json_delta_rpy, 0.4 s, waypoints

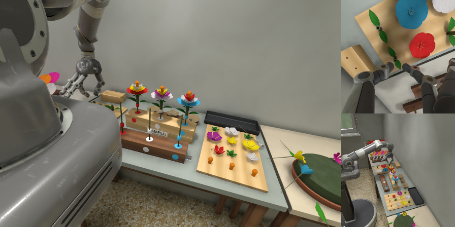R 646 383 97, -6 3 -100, -89 46 7, 21, tips 0 -23 176, 30 125 157, 0 21 178, -30 124 158. Base. Camera -23 -204 451, 85 19 -49, 27 -96 8

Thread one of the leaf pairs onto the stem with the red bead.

{"arm": {"position": {"x": 5.3, "y": -1.9, "z": -47.6}, "rotation": {"roll": 0.0, "pitch": 0.0, "yaw": -0.5}, "thumb": {"thumb_x": 0.0, "thumb_y": -0.1, "thumb_z": 0.0}, "index": {"index_x": 0.0, "index_y": 0.4, "index_z": -0.6}, "middle": {"middle_x": 0.0, "middle_y": 0.1, "middle_z": 0.0}, "ring": {"ring_x": 0.0, "ring_y": -0.4, "ring_z": 0.4}}}
